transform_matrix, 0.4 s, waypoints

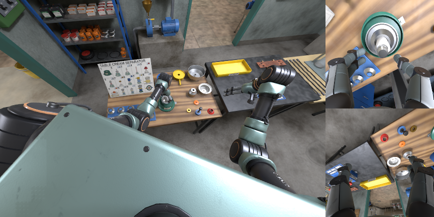R 608 -263 334, 27 3 -96, -9 100 0, 126, tips 0 -75 146, 12 74 147, -12 74 147. L 547 181 125, 0 2 -100, -17 -98 -2, 64, tips 0 41 145, 12 -40 147, -12 -41 146. Base. Camera 115 22 871, 42 17 -89, 37 -93 0
right matrix: -0.959 -0.093 0.268 0.608 -0.089 0.996 0.029 -0.263 -0.270 0.004 -0.963 0.334; gripper: 0.126; thumb: 0.000 -0.075 0.146; index: 0.012 0.074 0.147; middle: -0.012 0.074 0.147
left matrix: 0.985 -0.173 0.003 0.547 -0.173 -0.985 0.016 0.181 0.000 -0.016 -1.000 0.125; gripper: 0.064; thumb: 0.000 0.041 0.145; index: 0.012 -0.040 0.147; middle: -0.012 -0.041 0.146
base: 0.000 0.000 0.000

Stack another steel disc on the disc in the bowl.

right matrix: -0.959 -0.093 0.269 0.607 -0.088 0.996 0.029 -0.262 -0.270 0.004 -0.963 0.335
left matrix: 0.986 -0.166 0.004 0.422 -0.166 -0.986 0.016 0.245 0.001 -0.017 -1.000 0.089; middle: -0.012 -0.040 0.146
